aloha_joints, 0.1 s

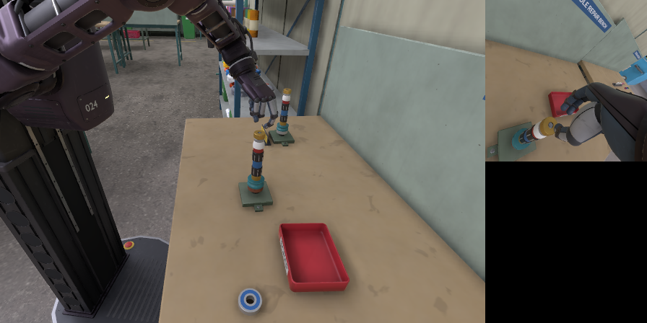R joints 122 -2 -123 92 91 -78 124, 511 46 250, 0 0 -100, 81 -59 0, 25, tips 14 26 103, 19 62 105, 5 64 104, -8 34 54, -18 33 49. Torso joints 639. Camera 521 -537 506, -7 83 -55, 99 11 3
[2.136, -0.035, -2.144, 1.605, 1.591, -1.360, 2.157, 0.31, 0.014, 0.026, 0.103, 0.019, 0.062, 0.105, 0.005, 0.064, 0.104, -0.008, 0.034, 0.054, -0.018, 0.033, 0.049, 0.639]

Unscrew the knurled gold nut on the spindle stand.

[2.103, -0.099, -2.174, 1.521, 1.663, -1.413, 2.263, 0.63, 0.012, 0.008, 0.104, 0.020, 0.071, 0.105, 0.005, 0.071, 0.105, -0.008, 0.034, 0.055, -0.018, 0.033, 0.050, 0.638]
